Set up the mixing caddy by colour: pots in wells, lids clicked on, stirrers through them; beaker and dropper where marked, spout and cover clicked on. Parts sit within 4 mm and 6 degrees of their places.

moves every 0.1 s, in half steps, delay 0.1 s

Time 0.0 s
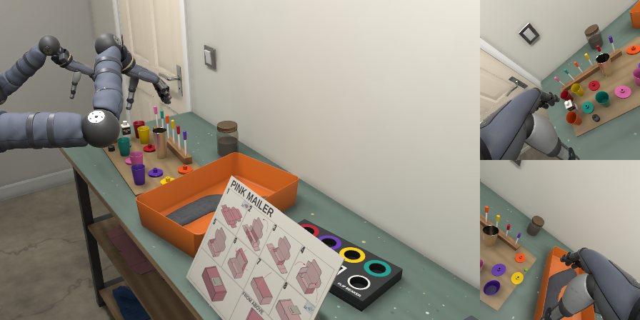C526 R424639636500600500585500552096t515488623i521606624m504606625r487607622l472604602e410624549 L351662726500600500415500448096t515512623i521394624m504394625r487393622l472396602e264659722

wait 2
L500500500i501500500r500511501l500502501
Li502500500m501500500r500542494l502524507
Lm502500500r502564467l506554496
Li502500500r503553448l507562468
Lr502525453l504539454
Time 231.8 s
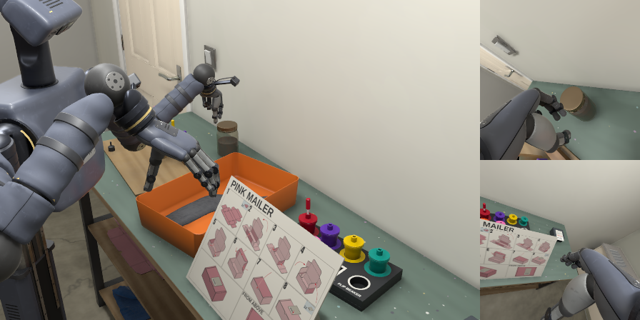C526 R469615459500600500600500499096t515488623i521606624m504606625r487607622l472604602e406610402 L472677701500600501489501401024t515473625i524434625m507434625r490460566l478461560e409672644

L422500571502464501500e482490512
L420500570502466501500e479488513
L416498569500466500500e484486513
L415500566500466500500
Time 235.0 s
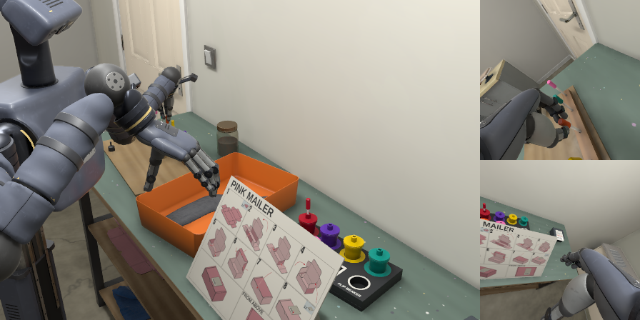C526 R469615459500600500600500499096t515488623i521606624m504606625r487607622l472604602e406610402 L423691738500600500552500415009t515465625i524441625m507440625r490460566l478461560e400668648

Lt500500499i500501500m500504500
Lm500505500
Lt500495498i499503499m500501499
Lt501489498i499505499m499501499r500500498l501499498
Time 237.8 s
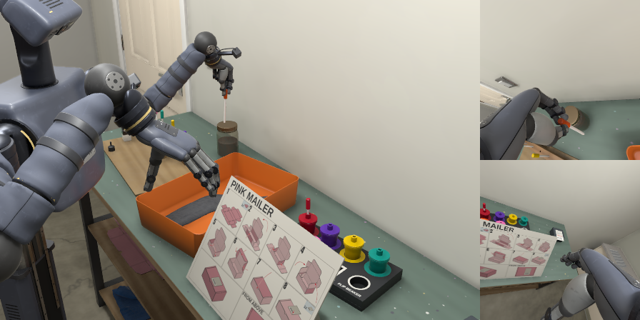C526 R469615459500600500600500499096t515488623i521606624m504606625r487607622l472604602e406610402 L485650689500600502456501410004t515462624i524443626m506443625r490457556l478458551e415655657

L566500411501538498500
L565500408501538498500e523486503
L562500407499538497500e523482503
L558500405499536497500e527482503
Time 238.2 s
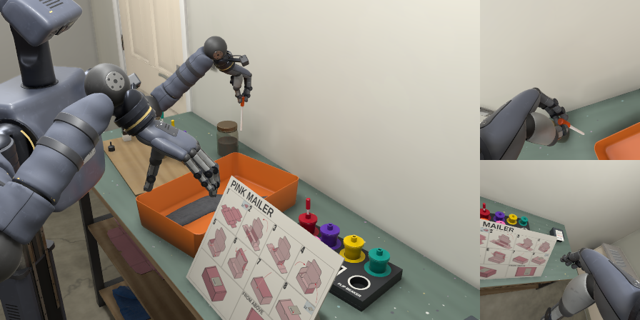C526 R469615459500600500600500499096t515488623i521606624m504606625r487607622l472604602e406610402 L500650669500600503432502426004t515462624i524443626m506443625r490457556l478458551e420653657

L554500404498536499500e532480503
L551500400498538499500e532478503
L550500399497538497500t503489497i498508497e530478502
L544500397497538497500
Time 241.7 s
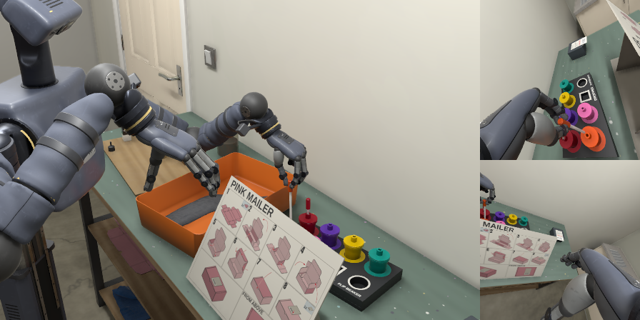C526 R469615458500600500600500499096t515488623i521606624m504606625r487607622l472604602e406610402 L528667555504600497412505547004t515463624i524444625m506443625r490457556l478458551e460666614

Le487536425
L500500500e487530423
Le489522434
hold
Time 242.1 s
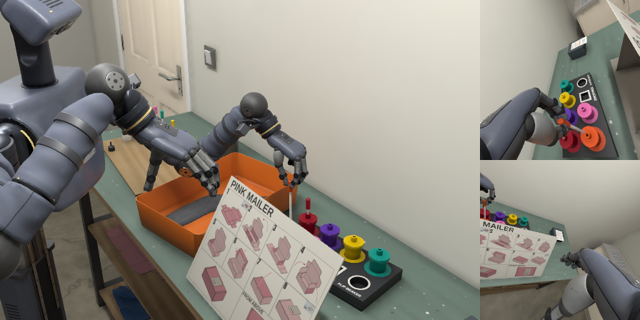C526 R469615459500600500600500499096t515488623i521606624m504606625r487607622l472604602e406610402 L529667555504600497412505547004t515463624i524444625m506443625r490457556l478458551e457674599

hold
hold
L499504506500500504500
L499508508501500507500
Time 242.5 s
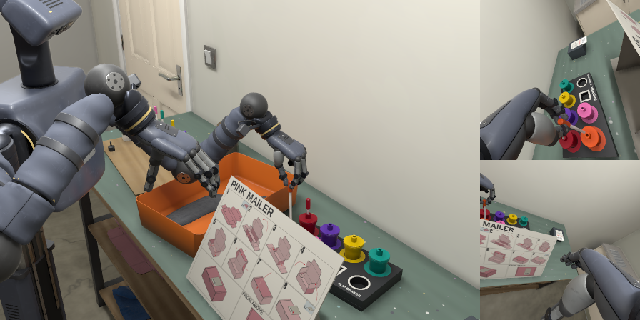C526 R469615458500600500600500499096t515488623i521606624m504606625r487607622l472604602e406610402 L529667555504600498412504547004t515463624i524444625m506443625r490457556l478458551e456676594

L498508504
L500506500
L500510500
L500514500
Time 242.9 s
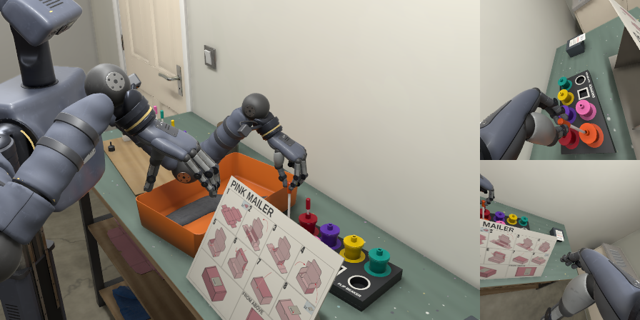C526 R469615458500600500600500499096t515488623i521606624m504606625r487607622l472604602e406610402 L528669556501600498412501547004t515463624i524444625m506443625r490457556l478458551e456675595

L499522502
L500530500
L500538500
L500546500
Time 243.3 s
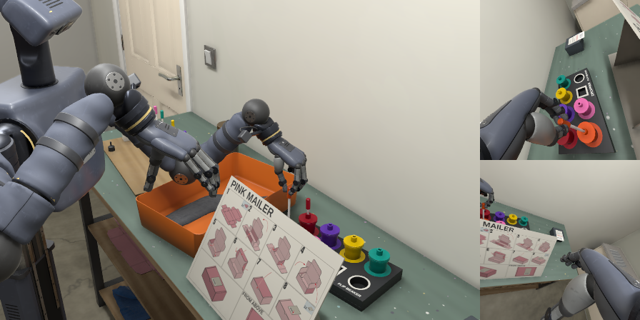C526 R469615458500600500600500499096t515488623i521606624m504606625r487607622l472604602e406610402 L528674556501600498412501547004t515463624i524444625m506443625r490457556l478458551e454677596

L498552499
L498550499
L500542500
L499532502e482512497
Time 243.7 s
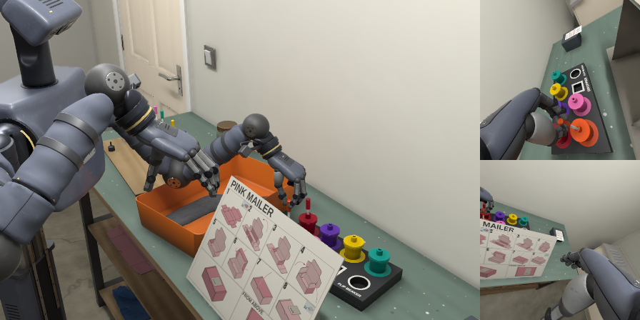C526 R469615458500600500600500499096t515488623i521606624m504606625r487607622l472604602e406610402 L528684556501600498412501547004t515463624i524444625m506443625r490457556l478458551e448681597

L500520500
L500512500
hold
hold
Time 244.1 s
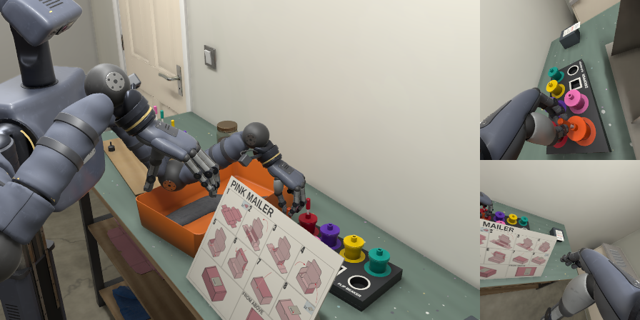C526 R469615458500600500600500499096t515488623i521606624m504606625r487607622l472604602e406610402 L528690556501600498412501547004t515463624i524444625m506443625r490457556l478458551e446683596

hold
Lt502495498i499504498m500502499
L500498500t499500500i500501500m500501500
Lt500501500i500498500m500498500
Lt500502500i500497500m500497500
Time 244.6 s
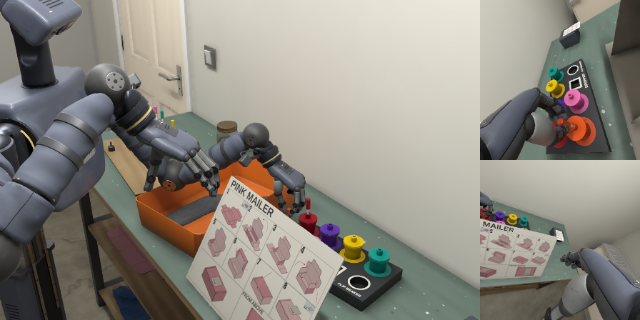C526 R469615458500600500600500499096t515488623i521606624m504606625r487607622l472604602e406610402 L528690556501600498412501547005t515464624i524443625m506443625r490457556l478458551e446683596

Lt500503500i500496500m500495500
Lt500508500i500492500m500491500r500501502l500501501
Lm500493500r500504504l500500503
L500498500r500501505l500501503
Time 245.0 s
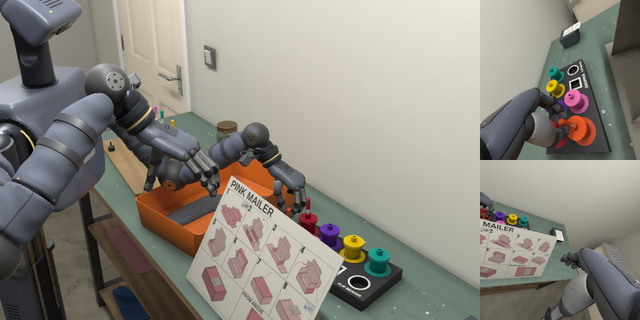C526 R469615458500600500600500499096t515488623i521606624m504606625r487607622l472604602e406610402 L528689556501600498412501547014t514467625i524438625m506438625r490457556l478458551e446683596

L500480500r500501503l501502506
L499456502r500500506
L503448528500494500500l500500503
L509454560499486502500r500501505l500500502
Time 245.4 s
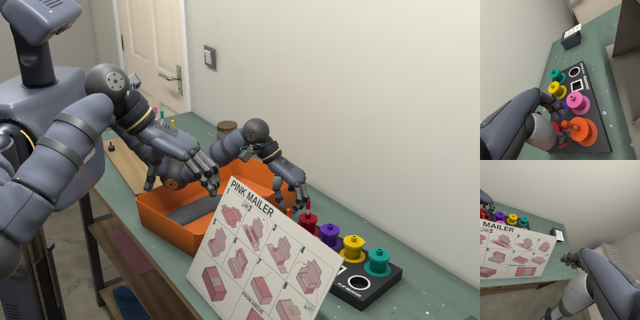C526 R469615458500600500600500499096t515488623i521606624m504606625r487607622l472604602e406610402 L528685556501600498412502547024t514472624i524434625m506434625r490459561l478461557e448682596

L511468587499482502500r500500502
L511484602500478500500
L508496608500476500500l501500501
L505500606502476501500
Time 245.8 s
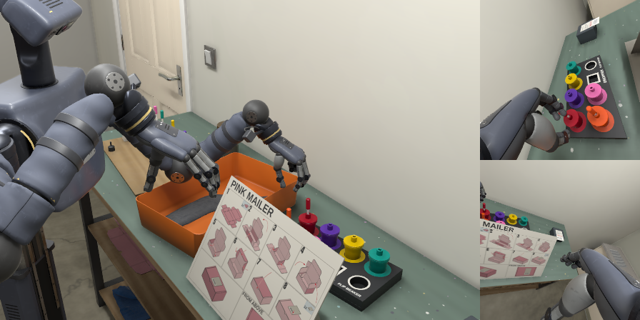C526 R469615458500600500600500499096t515488623i521606624m504606625r487607622l472604602e406610402 L530678573501600498407501536024t514472624i524434625m506434625r490460566l478461559e450679603

L501500605502476501500
L496500605502474501500
L491500607500474500500e480500533
L487500607500474500500
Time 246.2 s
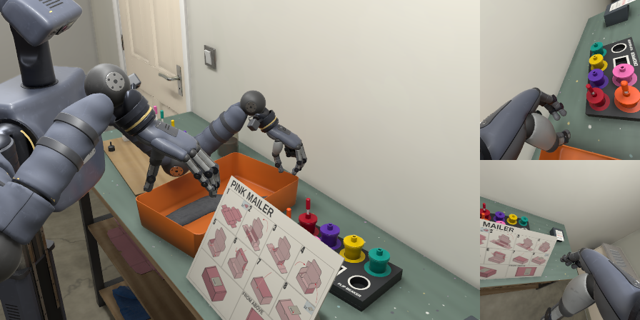C526 R469615458500600500600500499096t515488623i521606624m504606625r487607622l472604602e406610402 L531678596501600498402501517024t514472624i524434625m506434625r490460566l479461559e446679613

L483500606502472501500
L477498603502472501500
L472500601502472501500
L466500601502470501500
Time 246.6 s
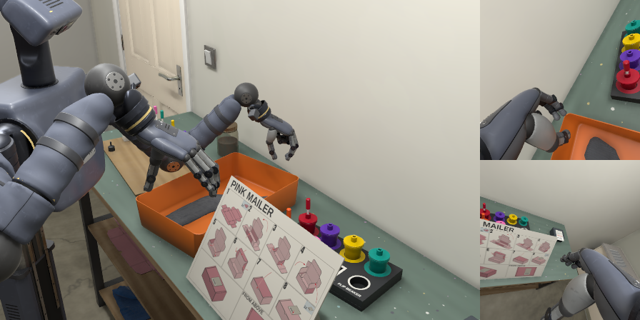C526 R469615459500600500600500499096t515488623i521606624m504606625r487607622l472604602e406610402 L527678620501600498400501497024t514472624i524434625m506434625r490460566l479461559e440679620

L460500598502470501500
L455500596502472501500
L449500594500472500500
L444498591500470500500
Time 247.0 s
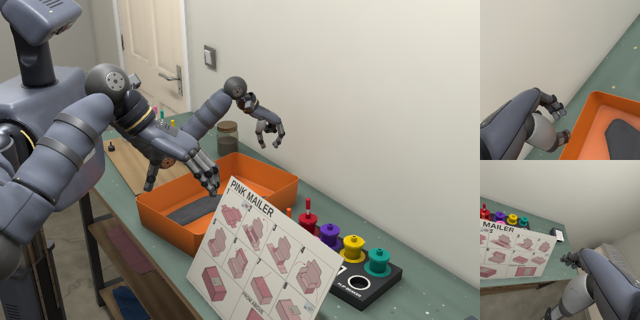C526 R469615459500600500600500499096t515488623i521606624m504606625r487607622l472604602e406610402 L518678641501600499403500475024t514472624i524434625m506434625r490460566l479461559e433679626

L437500586502470501500
L432500582502472501500
L428500578502472501500
L425500574501472503500
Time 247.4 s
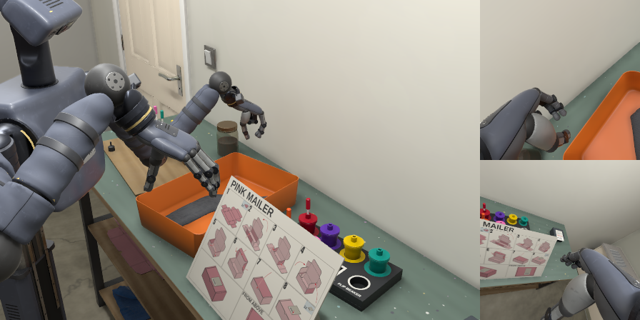C526 R469615459500600500600500499096t515488623i521606624m504606625r487607622l472604602e406610402 L505678661501600499411501454024t514472624i524434625m506434625r490460566l479461559e425680629

L423500569501472503500
L418500565502472501500
L412502563500472500500
L411502560499474502500
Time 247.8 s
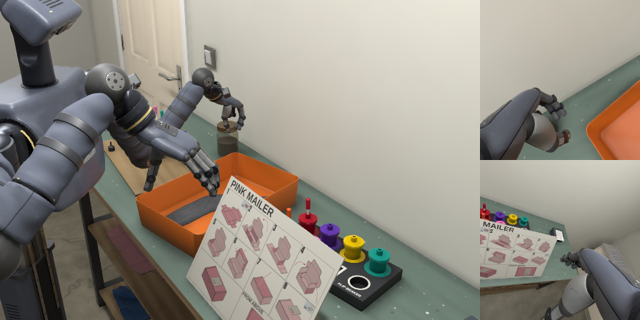C526 R469615459500600500600500499096t515488623i521606624m504606625r487607622l472604602e406610402 L487677676501600500423501436024t514472624i524434625m506434625r490460566l479461559e416681631

L409502555501476503500
L407504549501476503500
L406506547499476502500
L408506543500476500500
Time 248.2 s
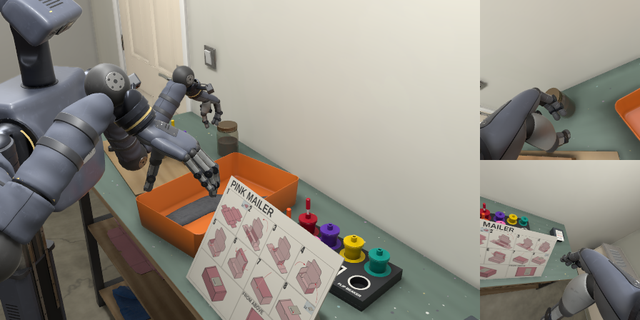C526 R469615459500600500600500499096t515488623i521606624m504606625r487607622l472604602e406610402 L467678688500600500436500423024t514472624i524434625m506434625r490460566l479461559e408683630

L417510536502480501500
L429512528501484503500
L448514519499488502500
L467516512500492500500
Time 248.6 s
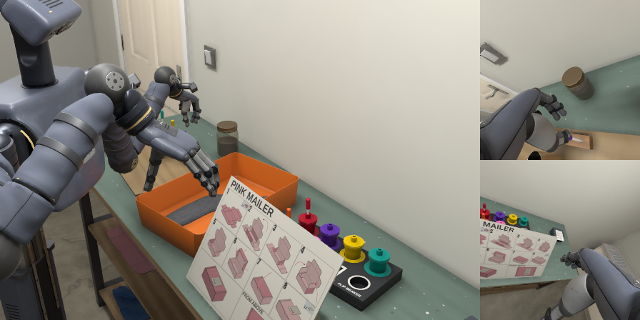C526 R469615459500600500600500499096t515488623i521606624m504606625r487607622l472604602e406610402 L449680696500600500449500414024t514472624i524434625m506434625r490460566l479461559e401684628

L483512508
L495506502
hold
hold
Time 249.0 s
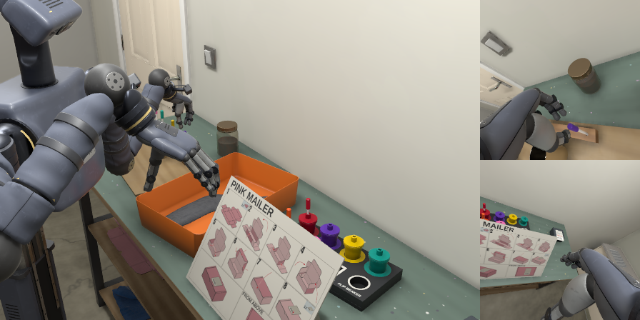C526 R469615459500600500600500499096t515488623i521606624m504606625r487607622l472604602e406610402 L444683698500600500452500412024t514472625i524434625m506434625r490460566l479461559e399685626

L500512500
L500526500
L501532498
L501532498t501495500i500504500m500503500
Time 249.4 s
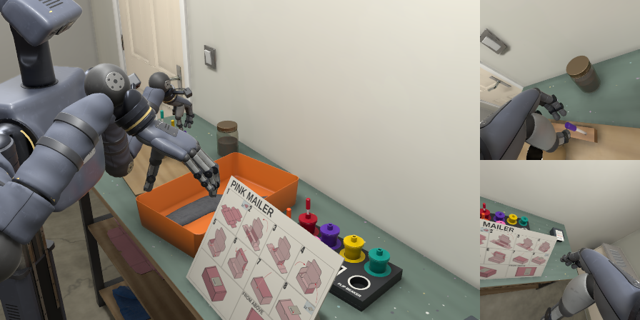C526 R469615459500600500600500499096t515488623i521606624m504606625r487607622l472604602e406610402 L444686698500600500452500412024t514472624i524434625m506434625r490460566l479461559e398686625

L500526500i500505500m500504500
L500520500t500495500m500504500
Lt500495500i500505500m500504500
L500502500t500495500i500505500m500504500
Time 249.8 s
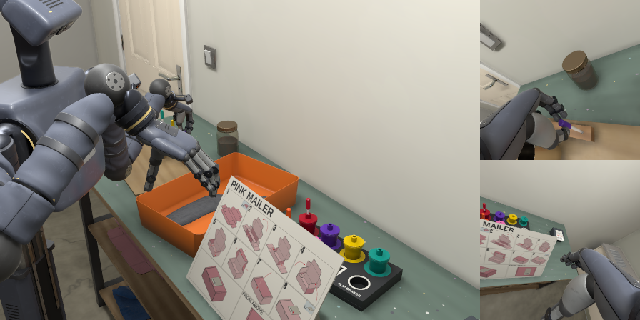C526 R469615459500600500600500499096t515488623i521606624m504606625r487607622l472604602e406610402 L444691698500600500452500412015t515467625i524438625m506437625r490460566l479461559e397687621

Lt500495500i500505500m500504500
Lt500495500i500505500m500504500
Lt500500499i499502500m500505500
Lt500498499m500501500
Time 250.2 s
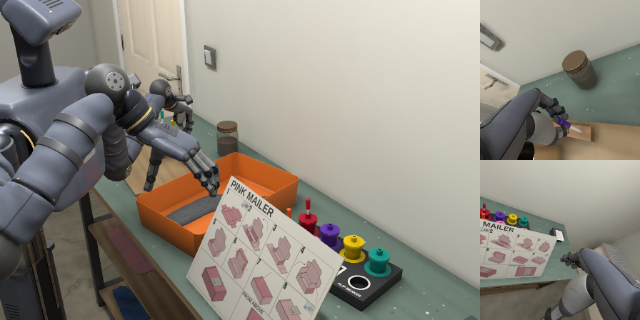C526 R469615458500600500600500499096t515488623i521606624m504606625r487607622l472604602e406610402 L444691698500600500452500412006t515464625i525443626m506441625r490460566l479461559e397687621

Lt501493498i499503499m500501499r500500499
Lt501487496i499505498m500502498r500500497l500500497
Lt501486496i499506498m499504498
Lt501488496r500500497
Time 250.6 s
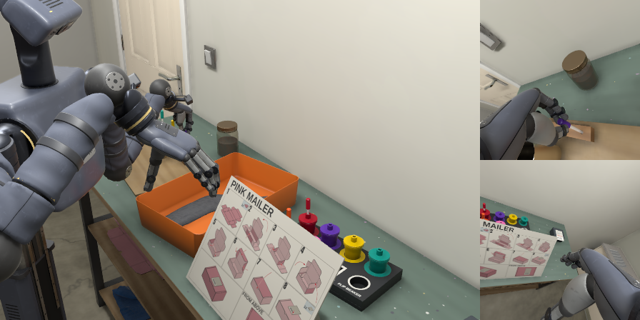C526 R469615459500600500600500499096t515488623i521606624m504606625r487607622l472604602e406610402 L444691698500600500452500412005t515463624i524443626m507442625r490460564l479461558e397687621

L500496500i499506498m500505498r500500497l501499498
L500474500m500505498l501499498
L502448501r500500497l501499498
L508424497500504500500r500500497l500500498
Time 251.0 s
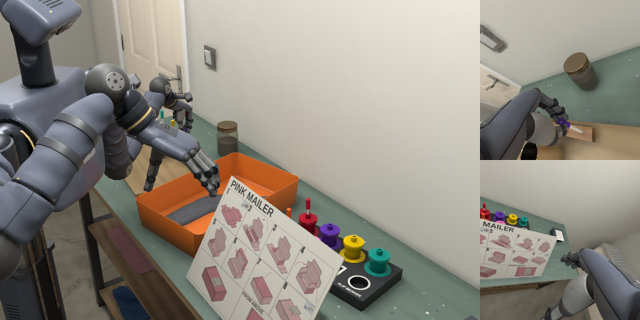C526 R469615459500600500600500499096t515488623i521606624m504606625r487607622l472604602e406610402 L444688698500600500452500412004t515462624i524443626m506442625r491460561l479460555e398687622

L517410490500510500500
L543416477500518500500r499499497l500500498
L568434464500522500500
L584454456499524502500
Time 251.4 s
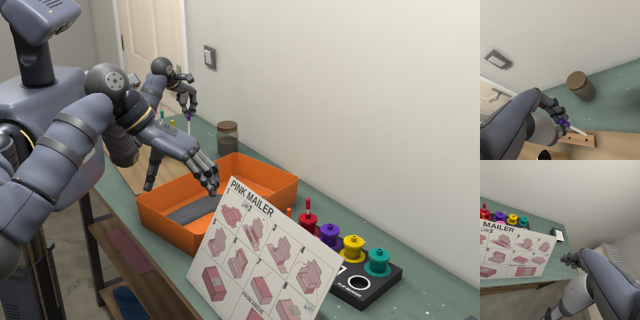C526 R469615459500600500600500499096t515488623i521606624m504606625r487607622l472604602e406610402 L451670694500600500444500417004t515462624i524443626m506442625r490459558l479460553e402681633

L591468450500526500500r500499499l500499499
L592478443500526500500
L591484441500526500500
L590492438499528497500t501490497r500499499l500499499
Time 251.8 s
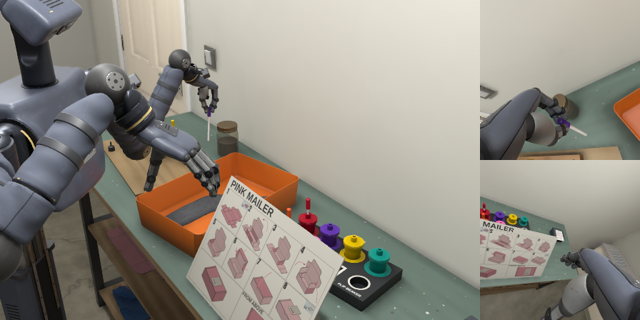C526 R469615459500600500600500499096t515488623i521606624m504606625r487607622l472604602e406610402 L471664683499600501429500430004t515462624i524443626m506442625r490458557l478459552e411677638

L588496437499528497500
L585498434499528497500
L584498431501530498500
L583500429501530498500
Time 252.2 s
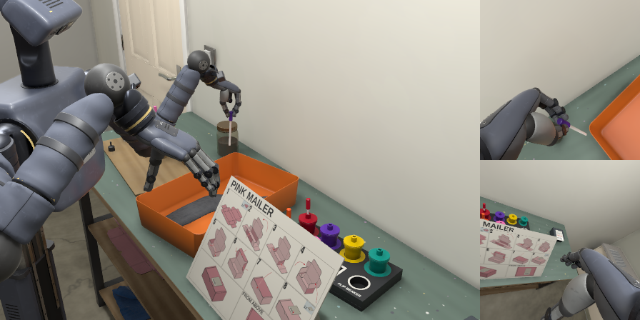C526 R469615459500600500600500499096t515488623i521606624m504606625r487607622l472604602e406610402 L490663669500600501416500446004t515462624i524444626m506442625r490458556l478458551e420675638

L580500425498530499500
L579500423498532499500
L575500421499532497500
L571500420499530497500
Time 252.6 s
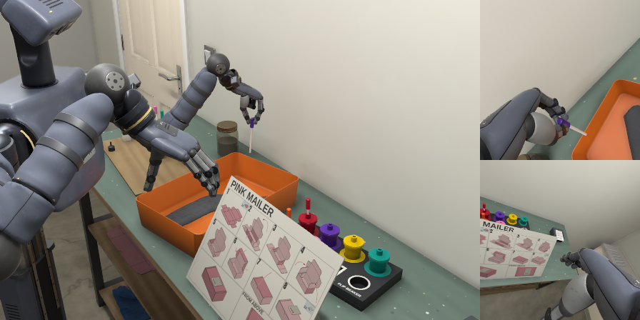C526 R469615459500600500600500499096t515488623i521606624m504606625r487607622l472604602e406610402 L508663652500600501405500468004t515462624i524444626m506442625r490458556l478458551e429672638

L570498417499530497500
L567498414499532497500
L564500412499532497500
L563500409499532497500
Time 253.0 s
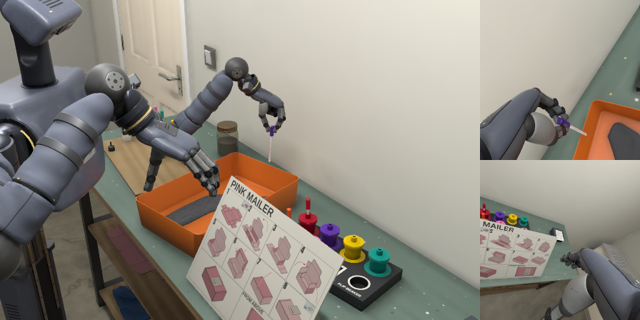C526 R469615459500600500600500499096t515488623i521606624m504606625r487607622l472604602e406610402 L523663634501600501400501490004t515462624i524444626m506442625r490458556l478458551e439669635

L560500406498532499500
L556500404498530499500
L552500403499530497500
L551500402499530497500
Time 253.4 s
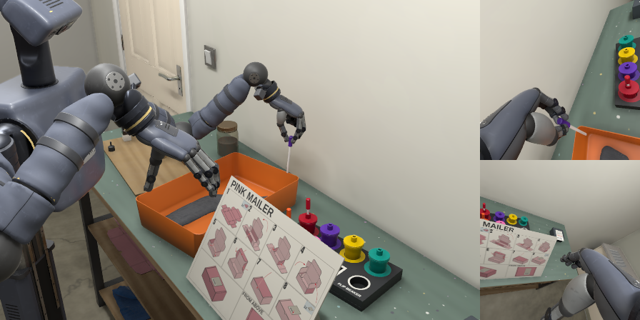C526 R469615459500600500600500499096t515488623i521606624m504606625r487607622l472604602e406610402 L535663614501600500401501514004t515462624i524444626m506442625r490458556l478458551e450666629

L546498402499528497500
L542500401499528497500
L541502400498528499500
L540502397498528499500
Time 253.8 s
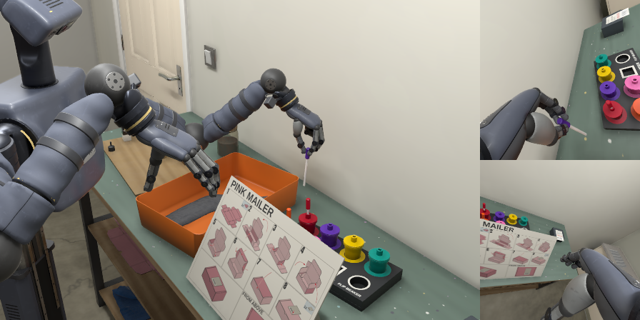C526 R469615459500600500600500499096t515488623i521606624m504606625r487607622l472604602e406610402 L546663592502600500406502535004t515462624i524444626m506442625r490458556l478458551e461663620

L535502398501526498500
L531504398501524498500
L527506401498522499500i498507498r500499500
L523508412498520499500
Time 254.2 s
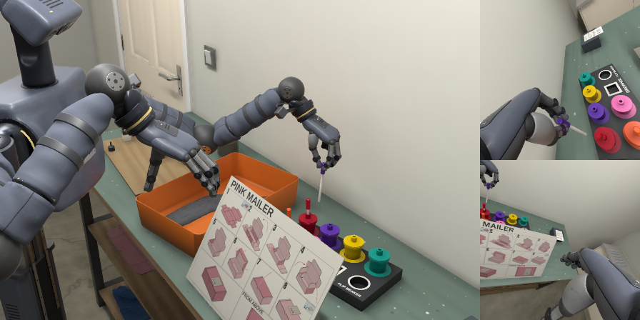C526 R469615458500600500600500499096t515488623i521606624m504606625r487607622l472604602e406610402 L553664570502600500415502552004t515462624i524444626m506442625r490458556l478458551e469659607

L516512426499516497500
L511516448499512497500
L507516468498508499500
L502510486
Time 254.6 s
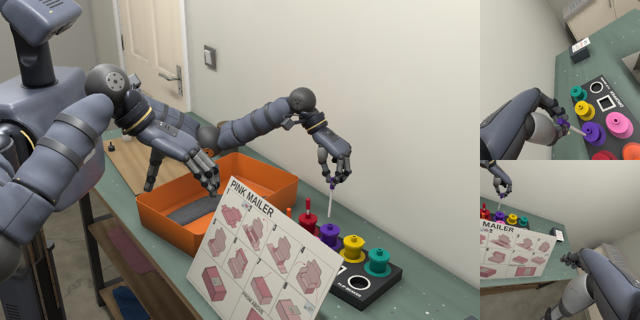C526 R469615458500600500600500499096t515488623i521606624m504606625r487607622l472604602e406610402 L557667555502600499421502562004t515462624i524444626m506442625r490457556l478458551e473656598

hold
hold
hold
L499502502495500496500
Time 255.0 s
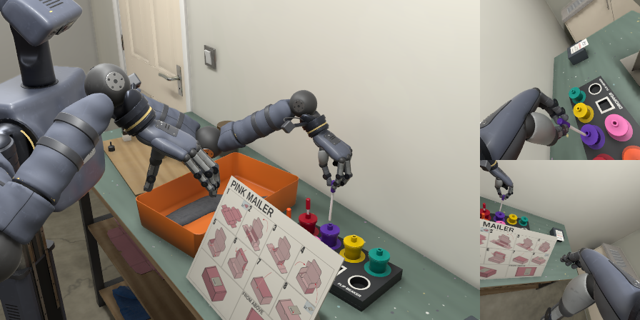C526 R469615459500600500600500499096t515488623i521606624m504606625r487607622l472604602e406610402 L557668554502600498422503562004t515462624i524444626m506442625r490457556l478458551e473656597

L497504503492500494500
L497506503493500497500
L497506501e493510495
L500510500
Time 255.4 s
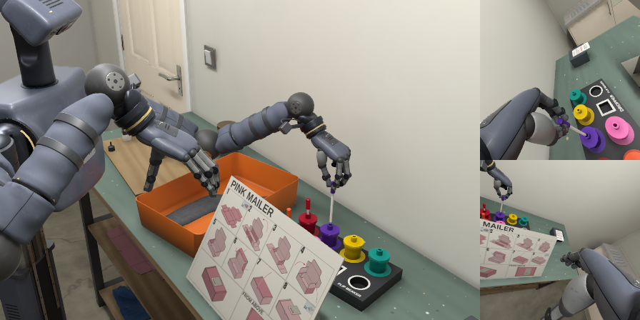C526 R469615459500600500600500499096t515488623i521606624m504606625r487607622l472604602e406610402 L557669554505600494422508562004t515462624i524444626m506442625r490457556l478458551e471659598

L501516498
L498524499
L498530499
L500538500
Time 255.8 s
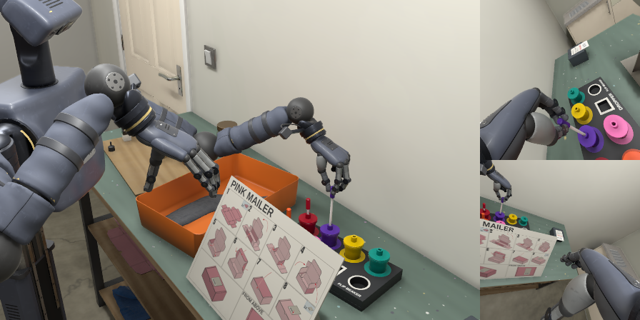C526 R469615458500600500600500499096t515488623i521606624m504606625r487607622l472604602e406610402 L557673554505600494422507562004t515462624i524444626m506442625r490457556l478458551e470661597

L500546500
L500550500
L500550500
L500544500
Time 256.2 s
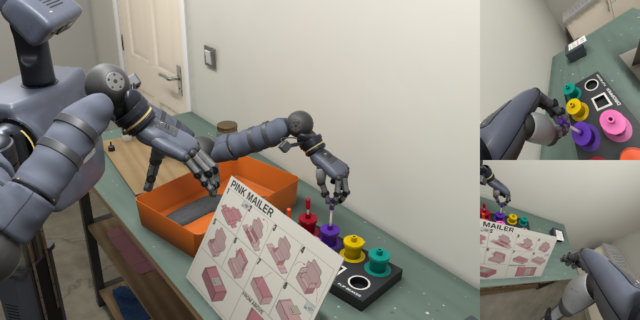C526 R469615458500600500600500499096t515488623i521606624m504606625r487607622l472604602e406610402 L557683554505600494422507562004t515462624i524444626m506442625r490457556l478458551e467664597

L500530500
L499520502
L499512502
hold
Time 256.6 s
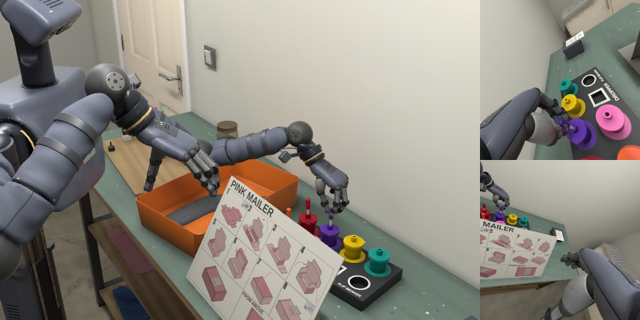C526 R469615458500600500600500499096t515488623i521606624m504606625r487607622l472604602e406610402 L557689554505600494422508562004t515462624i524444626m506442625r490457556l478458551e465666597

hold
hold
Lt500495499i499503499m500503499
L500498500t501500500i500501500m500501500
Lt500501500i500498500m500498500
